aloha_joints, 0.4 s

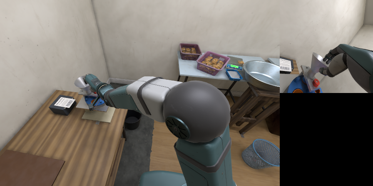R joints -53 20 112 -32 4, 448 542 283, 38 57 -73, 48 55 68, 25, tips 15 27 124, 21 66 125, 4 67 126. Torso joints 536. Base. Camera 19 187 729, 68 12 -72, 18 -98 0
[-0.923, 0.352, 1.948, -0.559, 0.063, 0.26, 0.015, 0.027, 0.124, 0.021, 0.066, 0.125, 0.004, 0.067, 0.126, 0.536, 0.000, 0.000, 0.000]

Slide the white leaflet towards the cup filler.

[-0.919, 0.163, 2.076, -0.498, 0.062, 0.26, 0.015, 0.027, 0.124, 0.022, 0.067, 0.125, 0.004, 0.067, 0.126, 0.536, 0.000, 0.000, 0.000]
